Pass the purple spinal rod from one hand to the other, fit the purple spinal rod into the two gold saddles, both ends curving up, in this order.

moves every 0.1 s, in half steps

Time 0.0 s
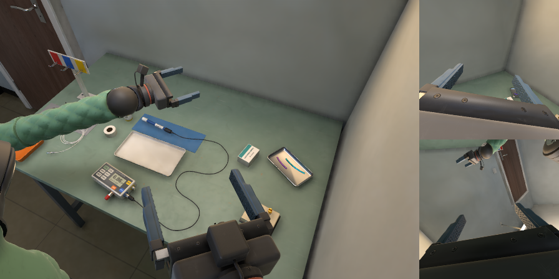C551 R492579299465507593408481467110e498699239 L480645431587507549548511413110e312672386

R498498496 L499496497
R498494496 L498492496
R498484496e499488502 L498484496e504488505
R499470497e497474501 L499470497e503474502
R498458496e496462500 L499458497e505460503
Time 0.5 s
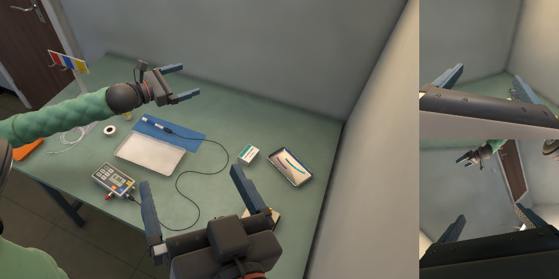C551 R493575299465507593408481467110e498696240 L481641431587507549548511413110e312670386

R498450496e501454503 L498448496e503452507
R498442496e508446507 L498440496e503448511
R499446497e507450504 L498444499e504450512
R499452497e501456503 L498452499e505456508
R498454496e499458502 L498454499e504456505
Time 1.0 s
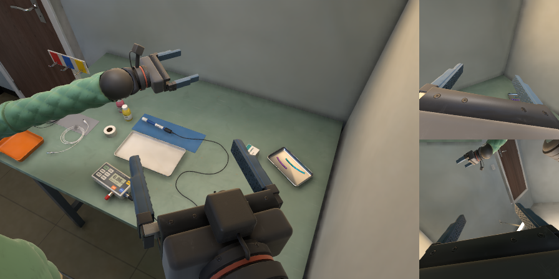C551 R493562299465507593408481467110e500683240 L480628431587507549548511413110e312657387

R498454496e497458501 L498454496e504458505
R498458496e496460500 L498456496e503460502
R499458495e495460501 L498456496e505460503
R499454495e498458503 L499452497e506458506
R498456496e497460501 L499454497e504458505
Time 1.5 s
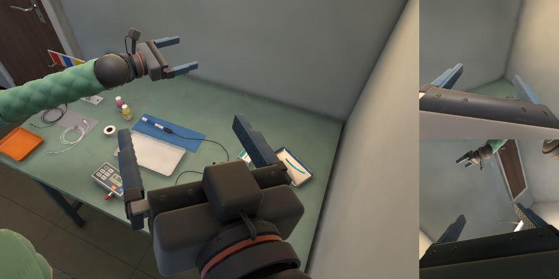C551 R493551299465507593408481467110e500672240 L480617431587507549548511413110e312646387

R497454498e497458501 L499454497e504456505
R498454496e497458501 L497454498e502454504
R498456496e496460502 L498456496e502458504
R498464496e489466498 L498462496e504462500
R498476496e486478496 L498474496e505474496
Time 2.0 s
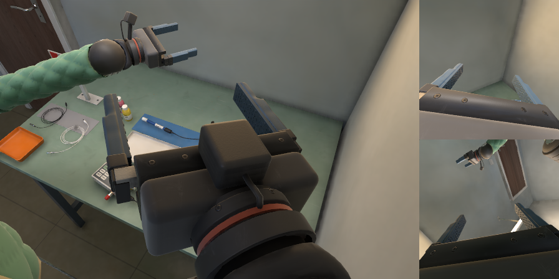C551 R492541299465507593408481467110e499661240 L480607431587507549548511413110e312635387

hold
hold
hold
hold
hold
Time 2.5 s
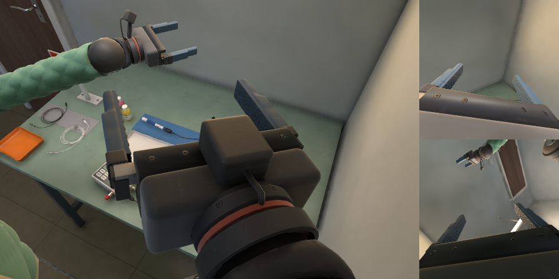C551 R493541299465507593408481467110e498660239 L480607431587507549548511413110e312634386

R486524501503494488500e505518449 L506504494497498501500
R475554506505486475500e495534420 L516514493491494504500
R468582511506480466500e464550427 L533534487481486508500
R462592517509474461500e438552451 L550550483475480511500
R461592523514474462500e434550463 L564570482469476512500e597526560
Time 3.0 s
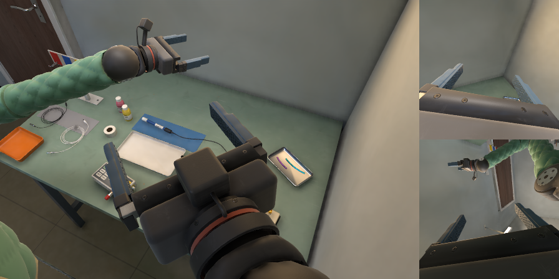C551 R485558303453513587413507452110e492669225 L489616428580520556557502418110e322641388

R462586524515474463500e439542466 L571580479464472513500e604484599
R465576523516474465500e448534471 L571582479462468512500e610460615
R467570520519474469489e452528476 L570580477462468512493e623454614
R473558514518478474500e462522482 L561572476468472511500e617472584
R475548511516482477500e468518488 L556564477472474511500e614514540
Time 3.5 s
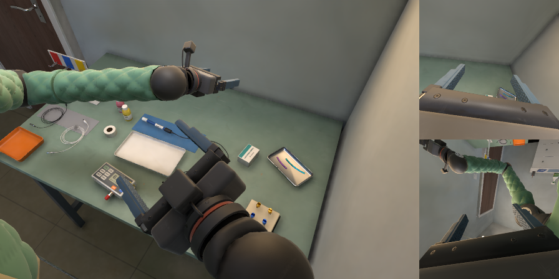C551 R478577310439515578431538439099e477679217 L507637424560546566578486438103e351636412

R479542511517482480489 L553562478473474510494
R477544514520480479500 L559568475472472509500
R481546516521480477490 L564574475472470509493
R484550519522480478500e476510497 L572580473469468509500e636590437
R487550518524480479490e477508500 L573582472469466509494e636586425
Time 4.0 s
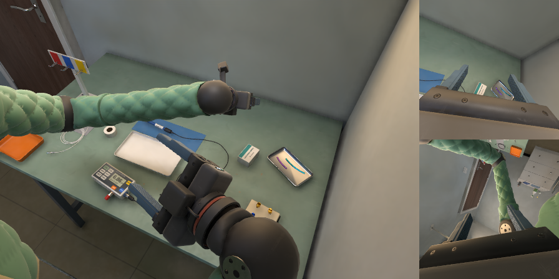C551 R473590315429514569451561437069e470682214 L524657418538567564592481466083e381654404

R488550516525480478500e478508501 L575584468467464508500
R492548514525482478490 L572582469470464508494
R495550513525484478500 L573582467470462508500
R497550512525486478489 L571580468472462509493
R504552509526486476500 L573580467472462509500
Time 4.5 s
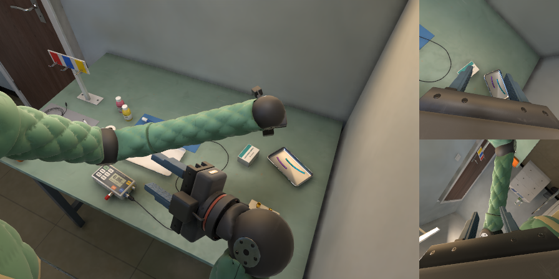C551 R473604319422514561474581448047e464684212 L543680411511585552599484504071e413670384

R508556507525488473490e495502492 L573580467472462509494e624520418
R510558506524492475500 L576580466471462506500
R511556504522496476493 L574578465473464507495
R513552501519498476500 L564568471475468506500
R513544501517500480500 L555556475478472505500
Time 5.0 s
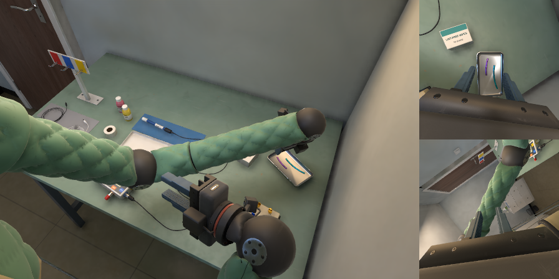C551 R476619321422520559496593465030e462685207 L562701403492595530593496538060e442672365

R510532499511500486500 L539540481486478503500
R505522499508500491500e498500496 L524522487492486502500
L508508495
R498500499501500498500
hold
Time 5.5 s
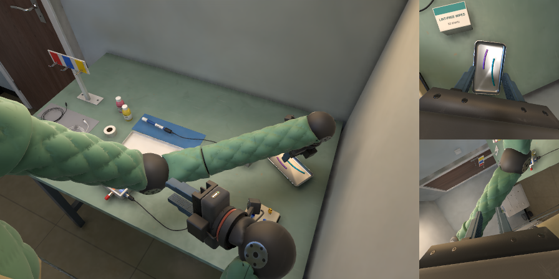C551 R478623321423521560502595469030e461686205 L567706401488596523589500545060e451670360

hold
hold
L499496497
R498496496 L498494496
R496496495 L498492496
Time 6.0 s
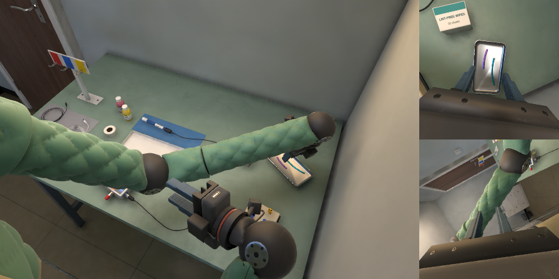C551 R478623321423521560502595469030e461686205 L567705401488596523589500545060e451670360

R497496493 L498492496
hold
R498496496
hold
L497498498500498500478
L495504497500496500500
